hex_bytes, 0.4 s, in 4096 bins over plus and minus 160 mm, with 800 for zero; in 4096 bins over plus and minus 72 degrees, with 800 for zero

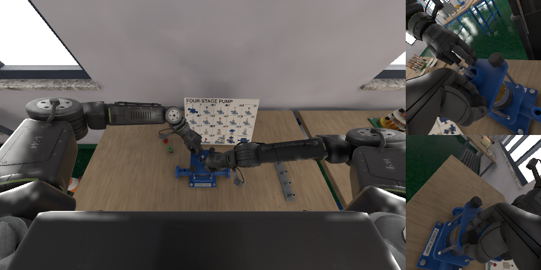R 44 565 188, 0 100 0, -96 0 29, 20, tips 12 24 104, 21 55 105, 5 58 105, -9 36 47, -18 35 42. L -44 564 278, 1 100 0, -85 1 52, 19, tips 18 -25 104, 19 -58 105, 4 -55 105, -8 -36 47, -18 -35 43. Base. Head 0 57. Camera 1589, 0 84 54, 100 0 0

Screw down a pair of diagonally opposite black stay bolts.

7F68048017FD7FD85BF098008008008008008008008008008008008008008008008028067FD7FD803870F3B7E48118028037F48008087F3807800800800800800800800800800800800
